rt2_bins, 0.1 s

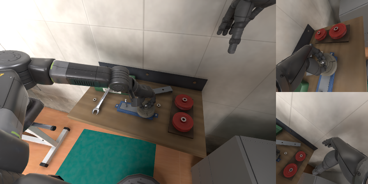R 472 -160 1264, 0 0 -100, 100 0 0, 96, tips 15 -12 123, 21 106 124, 4 106 125, -13 107 122, -28 104 102. L 426 53 943, 0 0 -100, -61 79 0, 19, tips 15 -29 124, 23 -63 125, 7 -63 125, -10 -40 61, -21 -40 55. Base. Head 14 46. Camera 81 -2 1415, 66 18 -73, 24 -97 -2

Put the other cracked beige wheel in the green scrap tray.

0 128 128 128 128 128 128 0 128 128 128 128 128 128 128 128 128 128 128 128 128 128 128 128 128 132 128 128 128 243 128 128 128 128 128 128 128 128 128 128 127 127 127 128 126 128 128 128 128 128
